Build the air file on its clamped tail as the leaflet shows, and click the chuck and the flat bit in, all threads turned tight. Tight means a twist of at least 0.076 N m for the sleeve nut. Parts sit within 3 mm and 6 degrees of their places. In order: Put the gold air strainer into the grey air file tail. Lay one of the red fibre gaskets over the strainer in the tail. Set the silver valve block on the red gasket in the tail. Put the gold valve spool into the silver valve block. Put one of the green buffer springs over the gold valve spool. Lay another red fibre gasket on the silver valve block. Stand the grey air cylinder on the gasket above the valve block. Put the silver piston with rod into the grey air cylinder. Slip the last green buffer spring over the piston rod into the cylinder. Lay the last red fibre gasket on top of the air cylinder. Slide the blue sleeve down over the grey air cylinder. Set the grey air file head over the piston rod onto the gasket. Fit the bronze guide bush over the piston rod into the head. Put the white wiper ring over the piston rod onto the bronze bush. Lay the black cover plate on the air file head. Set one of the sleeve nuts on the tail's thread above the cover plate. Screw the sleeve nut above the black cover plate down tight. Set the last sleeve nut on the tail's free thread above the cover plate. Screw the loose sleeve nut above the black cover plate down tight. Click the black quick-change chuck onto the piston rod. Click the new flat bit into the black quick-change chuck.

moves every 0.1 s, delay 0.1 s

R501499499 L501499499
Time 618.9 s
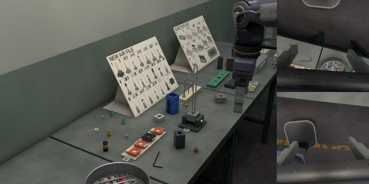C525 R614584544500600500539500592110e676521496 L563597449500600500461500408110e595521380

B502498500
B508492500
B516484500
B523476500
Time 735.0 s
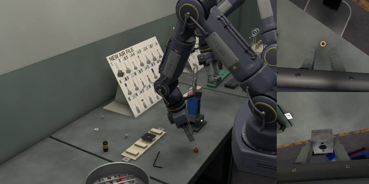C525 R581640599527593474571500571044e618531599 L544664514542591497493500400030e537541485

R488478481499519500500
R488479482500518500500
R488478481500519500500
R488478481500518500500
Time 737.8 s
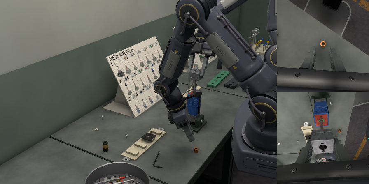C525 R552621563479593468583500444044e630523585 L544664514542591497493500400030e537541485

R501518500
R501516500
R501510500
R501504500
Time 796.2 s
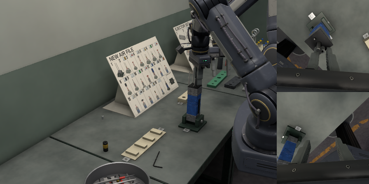C525 R588637598504594466599500512055e632526591 L556633568500600499469501595015e547539498

L498499501500440500500
L498499500500440501500
L498499500500442501500
L497499500500442500500
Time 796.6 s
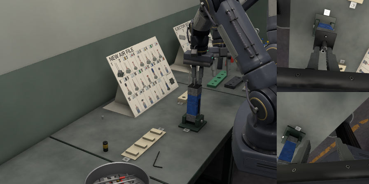C525 R588637598504594466599500512055e632526591 L555633569500600500406500535015e555536500

L497499499500445500486
L498499498500463500500
L500499498500488500500
L502500499500521500500
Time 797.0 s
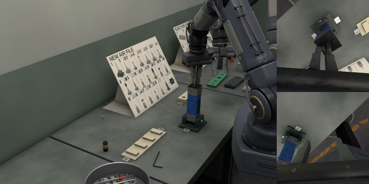C525 R588637598504594466599500512055e632526591 L554633569500600500404500471009e561534502

L504500499500546500500
L504500498500557500500
L504500498500560500500
L503500497500558499500
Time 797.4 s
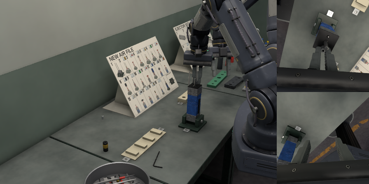C525 R588637598504594466599500512055e632526591 L555633569500600499407500537009e557535501

L503500496500559499500
L502500496501560500500
L501500496501554500510
L500500497500537500505
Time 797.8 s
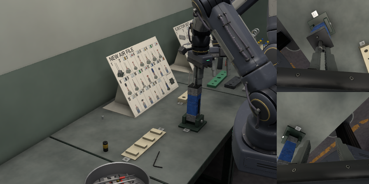C525 R588637598504594466599500512055e632526591 L556633567500600500470500595009e549538498

L500500499500515500500
hold
hold
L500499499500500500500
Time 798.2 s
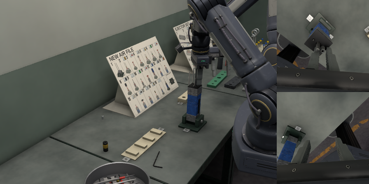C525 R588637598504594466599500512055e632526591 L556633567500600500493500600014e546540498

hold
L501499498
hold
hold
L500499500500475500500
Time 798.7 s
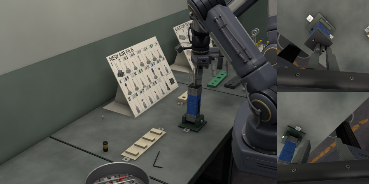C525 R588637598504594466599500512055e632526591 L556633567500600500493500600014e546540498

L500499501500450500500
L500499502501443500500
L499499502501441500500
L497499501500440500500
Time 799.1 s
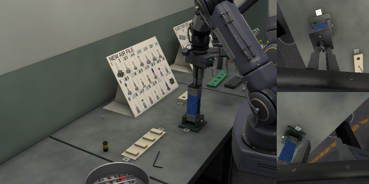C525 R588637598504594466599500512055e632526591 L556633568500600500430500572014e551537499

L497499500500442500500
L498500499500443500500
L498500499500445500486e520494507
L499499499500465500500
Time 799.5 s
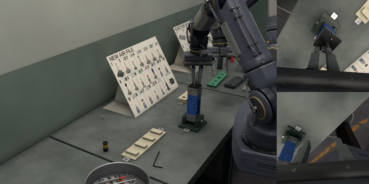C525 R588637598504594466599500512055e632526591 L555633569500600500400500492014e559534501

L500499499500489500500
L503499499500521500500
L504499499500546500500
L505499498500557500500
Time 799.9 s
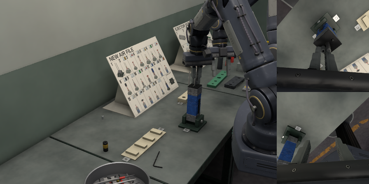C525 R588637598504594466599500512055e632525591 L554633569500600500400500493009e561534502

L505499498500560500500
L504499497500559500500
L503499496500558499500
L503499496500558499500
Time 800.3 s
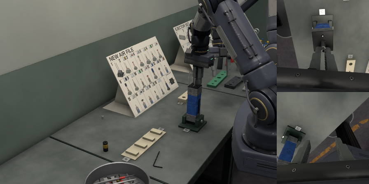C525 R588637598504594466599500512055e632525591 L556633568500600500432500573009e554536500

L502499496500555500510
L501499497500536500505
L500499499500511500500
L500499501500480500500
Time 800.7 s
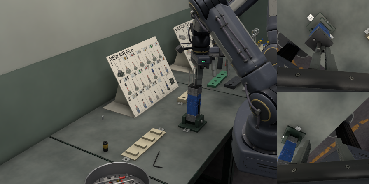C525 R588637598504594466599500512055e632525591 L557633567500600500491500600009e547539498

L500499502500454500500
L499499501500443500500
L498499501500442500500
L498499501501442500500
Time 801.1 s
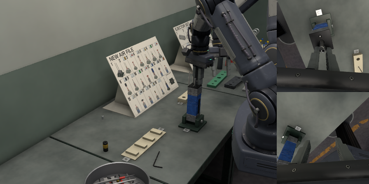C525 R588637598504594466599500512055e632525591 L556633568500600499430501572014e552537499

L498499500500442500500
L497499499500442500500
L497500499500445500486
L498500498500464500500
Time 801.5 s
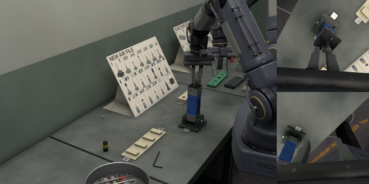C525 R588637598504594466599500512055e632525591 L555633569500600500400500492014e559534501

L500499498500489500500
L502499499500521500500
L504499499500546500500
L505499498500556500500
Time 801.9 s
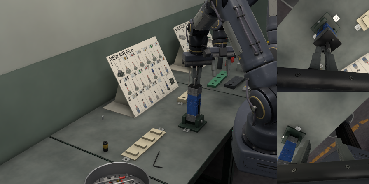C525 R588637598504594466599500512055e632525591 L554633569500600500400500493009e561534502

L505499498500560500500
L504499497500558500500
L503499497500558499500
L503499496500558499500
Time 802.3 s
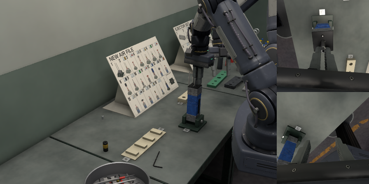C525 R588637598504594466599500512055e632525591 L556633568500600500432500573008e553536500

L502499496501556500510
L501499497501536500506
L501499499500510500500
L500499501500479500500
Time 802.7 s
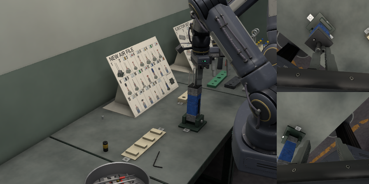C525 R588637598504594466599500512055e632525591 L556633567500600500491500600017e547539497

L500500501500454499500
L499499501500443500500
L498499501500442500500
L498499501500440500500
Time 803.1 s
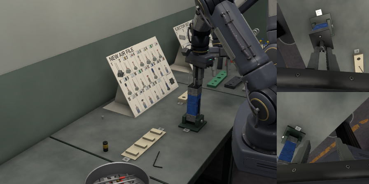C525 R588637598504594466599500512055e632525591 L556633568500600499431501572014e551537499

L497499500500441500500
L497499499500441501500
L497499499500445501486
L499499499500465500500
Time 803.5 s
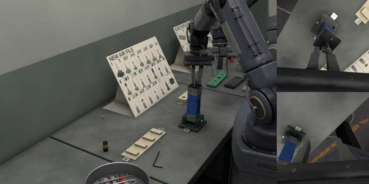C525 R588637598504594466599500512055e632525591 L555633569500600500400500492014e559534501

L500499499500488500500
L502500498500520500500
L503500498500546500500
L505500498500556499500
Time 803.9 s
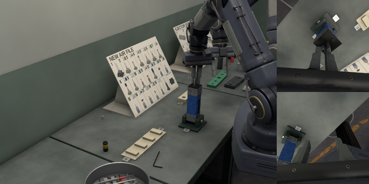C525 R588637598504594466599500512055e632525591 L554633569500600500400500493009e561534502

L505500498500560499500
L504500497500560500500
L503500496500559500500
L503500496500559499500
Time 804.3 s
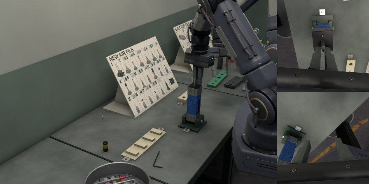C525 R588637598504594466599500512055e632525591 L556633568500600500433500574009e553536500

L502500496500554499510
L501500497501536499505
L500500499501510500500
L500500501500480500500
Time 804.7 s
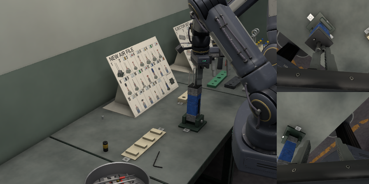C525 R588637598504594466599500512055e632525591 L557633567500600500490500600009e547539497

L499500502500454500500
L498500502500442500500
L498500502500440500500
L497500501500440500500
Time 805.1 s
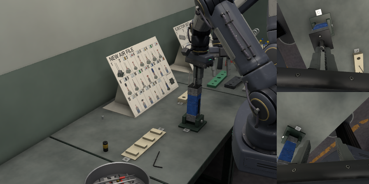C525 R588637598504594466599500512055e632526591 L556633568500600500431501572013e551537499

L498499500500441500500
L498498499500441501500
L497499499500445501486
L498499499500465500500
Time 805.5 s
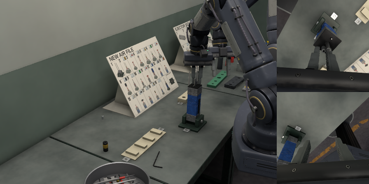C525 R588637598504594466599500512055e632525591 L554633569500600500400500492009e559534501

L501499499500485500500
L501499499
hold
hold
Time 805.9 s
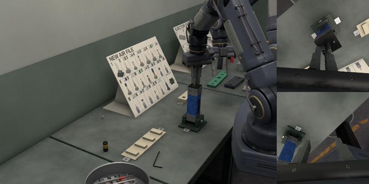C525 R588637598504594466599500512055e632525591 L554633569500600500405500469009e562534502

L503499499500525500500
L504499499500550500500
L504499499500559499500
L504499498500559499500
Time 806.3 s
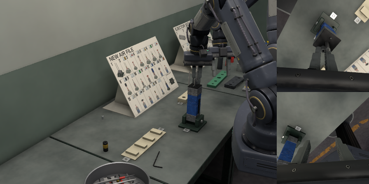C525 R588637598504594466599500512055e632525591 L555633569500600500401500516009e559534501

L503499497500559500500
L503499497501559500500
L502499496501560499500
L501499496500554499510
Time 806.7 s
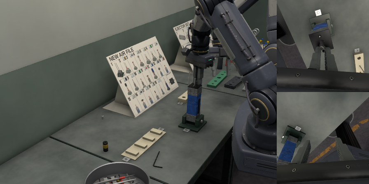C525 R588637598504594466599500512055e632525591 L556633568500600500450500587009e551537499

L501499498500536500505
L500499499500511500500
L500499501500480500500
L500500501500454500500
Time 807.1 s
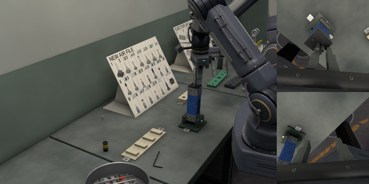C525 R588637598504594466599500512055e632525591 L556633567500600499486501599014e546540498

L499499502500442501500
L498499501500440500500
L498499500500442500500
L497500500500441500500
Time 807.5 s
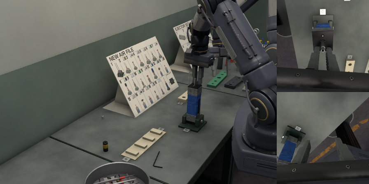C525 R588637598504594466599500512055e632525591 L556633569500600500417501555014e553537500

L497499499500441501500
L497499499500444501486
L499499499500463500500
L500500499500488500500
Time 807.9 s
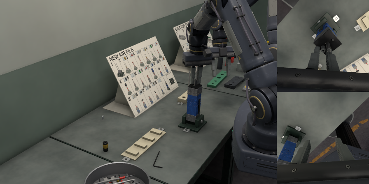C525 R588637598504594466599500512055e632525591 L554633569500600500403500476014e561534502

L502500498500521500500
L504499498500546500500
L504499498500556500500
L504499497500559499500
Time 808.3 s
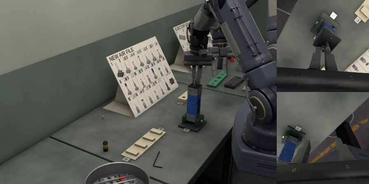C525 R588637599504594466599500512055e632526591 L555633569500600500401500515009e559535501

L503499497500560499500
L503499496500558500500
L502499496500559500500
L501499496500555499510
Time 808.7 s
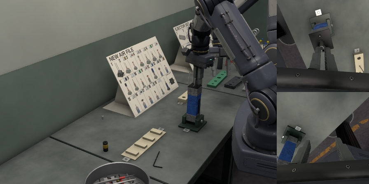C525 R588637598504594466599500512055e632525591 L556633568500600500450500587009e551537499

L500499497500536499505
L499499499501512500500
L499499501501479500500
L499499502500454500500
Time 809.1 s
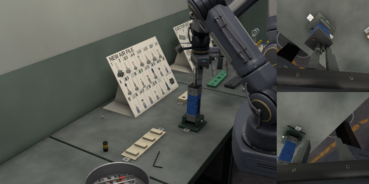C525 R588637598504594466599500512055e632525591 L556633567500600500486500599014e546540497

L499499502500443500500
L499499501500441500500
L498499500500441500500
L497499500500441500500
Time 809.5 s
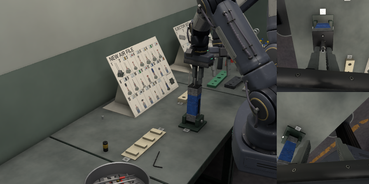C525 R588637598504594466599500512055e632525591 L556633569500600500417500555014e553537499

L497499500500441500500
L498500499500446500486
L499500498500464500500
L500499498499488500500
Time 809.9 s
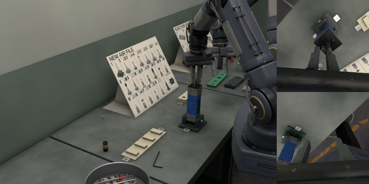C525 R588637598504594466599500512055e632525591 L554633569500600500403500476014e560534501

L501499499500520500500
L504499499500546500500
L504499499500558500500
L504499498500559500500
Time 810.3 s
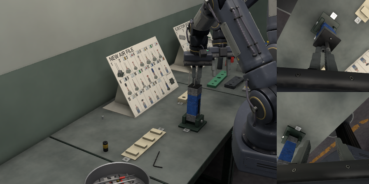C525 R588637598504594466599500512055e632525591 L555633569500600499401500516009e558535501

L503499497501558500500
L503499497501560500500
L502499496500560500500
L501499496500555500510
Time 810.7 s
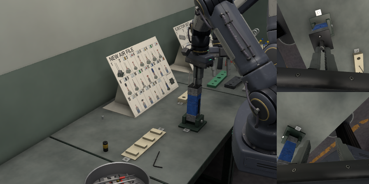C525 R588637598504594466599500512055e632525591 L556633568500600500451500587009e551537499

L501499498500535500505
L500499499500512500500
L500500501500481500500
L500501501500457500500
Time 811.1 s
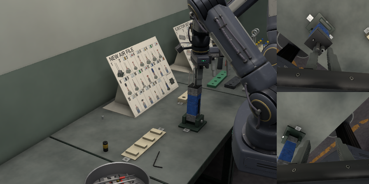C525 R588637598504594466599500512055e632525591 L556633567500600500486500599015e546540498

L499499501500448500500
L499499501500446500500
L498499501500445500500
L498499500501445500500
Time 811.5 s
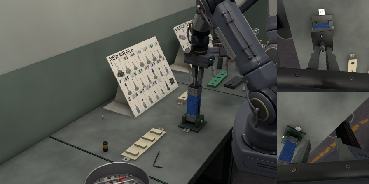C525 R588637598504594466599500512055e632525591 L556633569500600499421501561014e552537500

L498499498500445500500
L498499497500450500487
L498499498500469501500
hold
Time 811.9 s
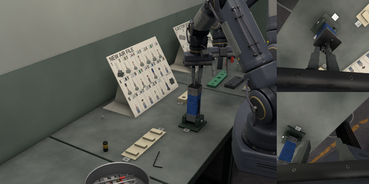C525 R588637598504594466599500512055e632525591 L554633568500600500401500490014e559534501

L501500499500499500500
hold
hold
L501500499500504500500
L502500499500520500500
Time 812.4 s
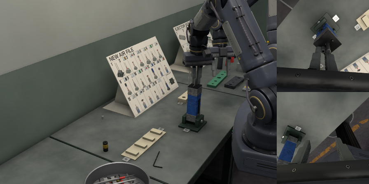C525 R588637598504594466599500512055e632525591 L554633568500600500401500486009e560534501

L502500498500538500500
L503500498500547500500
L502500498500548500500
L502500498500548500500
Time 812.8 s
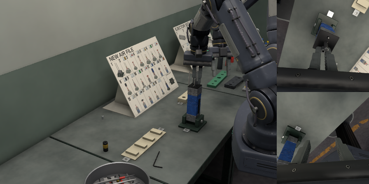C525 R588637598504594466599500512055e632526591 L555633568500600500406500534009e556535500

L502500497500548499500
L501500497500549499500
L501500497500546500500
L500500498500529500500
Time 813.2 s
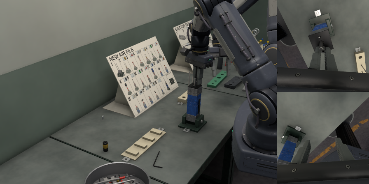C525 R588637598504594466599500512055e632525591 L556633568500600500452500588009e549538498

hold
hold
hold
L499500500501499500510
L499500500501499500505
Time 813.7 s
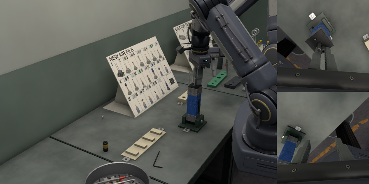C525 R588637598504594466599500512055e632526591 L556633567500600499476501597009e547539498

hold
hold
hold
L501499498500500500500
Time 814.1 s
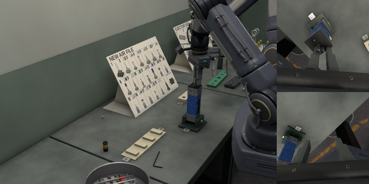C525 R588637599504594466599500512055e632526591 L556633568500600500476500597014e547539498

L501499499500489500500
L501499500500469500500
L500499500500457500500
L499499500500453500500
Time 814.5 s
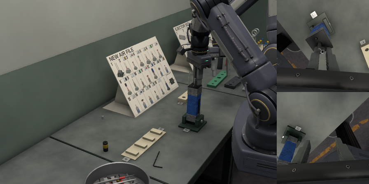C525 R588637598504594466599500512055e632525591 L556633568500600500455500589014e549538498

L499499500500451500500
L499499500500451501500
L499499499500452501500
L499499499500451500500
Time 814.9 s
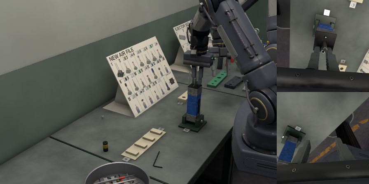C525 R588637598504594466599500512055e632525591 L555633568500600500407500538014e555535500

L499499499500463500486
L500499499500482500500
hold
hold
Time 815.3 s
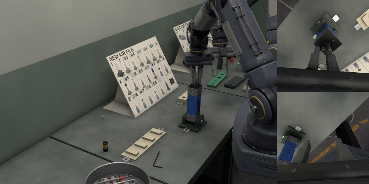C525 R588637598504594466599500512055e632525591 L555633568500600500401500486014e560534501

hold
hold
L502500499500512500500
L503500499500531500500
